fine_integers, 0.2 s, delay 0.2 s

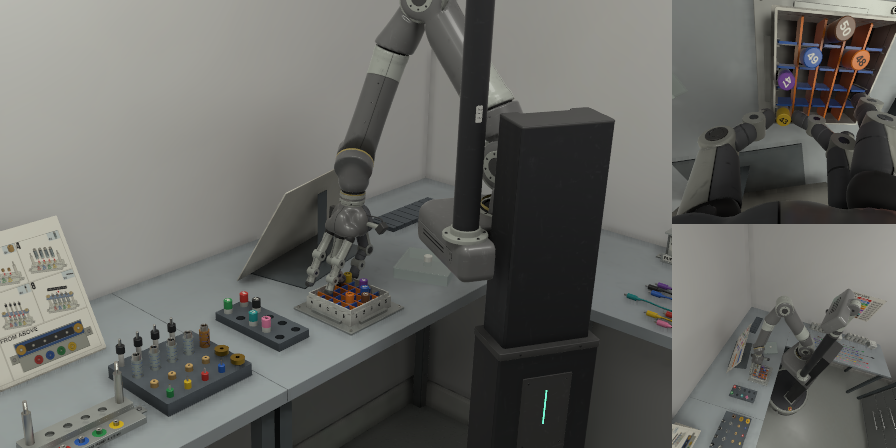R 306 283 61, -2 5 -100, -51 86 6, 21, tips 0 -24 175, 30 96 176, 0 20 178, -30 97 176. Camera -1583 871 976, 89 -26 -37, -28 -96 1
30642,28348,6098,8339,-30215,-890,2108,0,-2405,17515,3034,9621,17612,0,2033,17786,-3034,9676,17595

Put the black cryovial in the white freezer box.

29795,28999,8699,8339,-30214,-900,2164,0,-2435,17513,3034,10820,16912,0,2144,17787,-3034,10774,16996
